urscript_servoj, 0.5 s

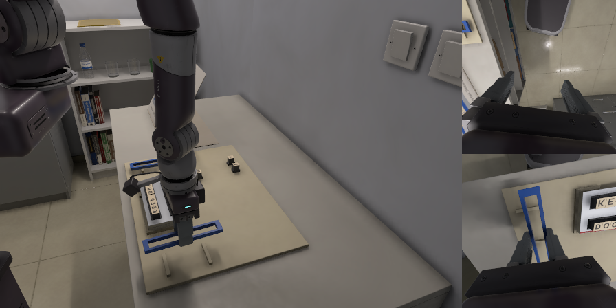R joints 115 40 47 96 6 -4 -49, -61 -445 894, -1 0 -100, 95 30 -1, 31. L joints -35 23 38 96 0 23 35, 349 -16 1032, 0 0 -100, 0 100 0, 94. Torso joints 872. Base. Camera -559 -495 1381, 86 -8 -51, -9 -100 2
servoj([2.0084, 0.7016, 0.8173, 1.6811, 0.1125, -0.0615, -0.8589]) # right
rq_move(171) # right
servoj([-0.6130, 0.3934, 0.6618, 1.6832, -0.0005, 0.4043, 0.6134]) # left
rq_move(0) # left
set_torso([0.872])
set_base([0.000, 0.000, 0.0000])

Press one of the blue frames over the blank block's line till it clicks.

servoj([1.7442, 0.5671, 1.0031, 1.8093, 0.0054, -0.2335, -1.0564]) # right
rq_move(203) # right
servoj([-0.6128, 0.3838, 0.6572, 1.6879, 0.0005, 0.4139, 0.6123]) # left
set_torso([0.868])
set_base([0.000, 0.000, -0.0002])
